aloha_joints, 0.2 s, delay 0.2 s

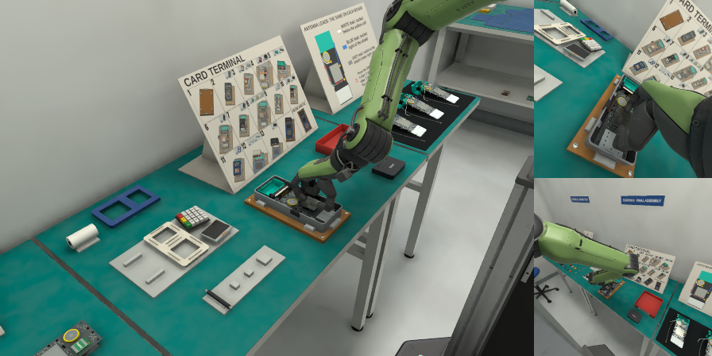R joints -46 47 110 -74 122, 167 -470 853, 1 1 -100, 1 -100 -1, 16, tips 17 25 106, 17 69 107, 6 43 68, -10 41 61. Torso joints 852. Base. Camera 804 -78 1443, -63 -52 -57, -64 77 0
[-0.809, 0.829, 1.928, -1.298, 2.130, 0.17, 0.017, 0.025, 0.106, 0.017, 0.069, 0.107, 0.006, 0.043, 0.068, -0.010, 0.041, 0.061, 0.852, 0.000, 0.000, 0.000]

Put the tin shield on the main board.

[-0.808, 0.828, 1.929, -1.299, 2.129, 0.16, 0.017, 0.026, 0.106, 0.017, 0.068, 0.107, 0.006, 0.043, 0.069, -0.010, 0.041, 0.061, 0.846, 0.000, 0.000, 0.000]
